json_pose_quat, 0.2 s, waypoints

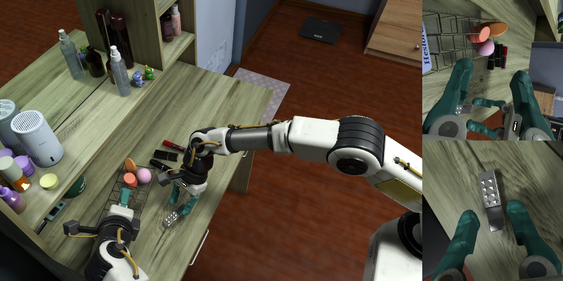R 617 -41 47, 15 48 -86, 95 -31 0, 30. L 713 52 133, 47 -73 -49, -15 -62 77, 40. Camera 389 295 815, 25 -57 -78, -91 -42 1
{"right": {"position": [0.617, -0.041, 0.047], "rotation": [0.154, -0.781, -0.568, -0.211], "gripper": 0.030}, "left": {"position": [0.713, 0.052, 0.133], "rotation": [0.435, 0.863, 0.041, 0.253], "gripper": 0.040}}

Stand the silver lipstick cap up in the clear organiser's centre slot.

{"right": {"position": [0.618, -0.042, 0.029], "rotation": [0.154, -0.783, -0.564, -0.211]}}
